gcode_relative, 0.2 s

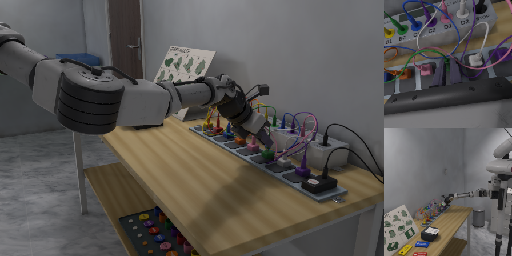R 918 38 60, 68 20 -70, 29 -96 0, 10. Base. Camera 536 -773 368, 20 93 -30, 98 -21 0

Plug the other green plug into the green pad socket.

G91 G1 X0.3 Y0.0 Z-11.8 A-0.1 B0.4 C0.0 S0.4
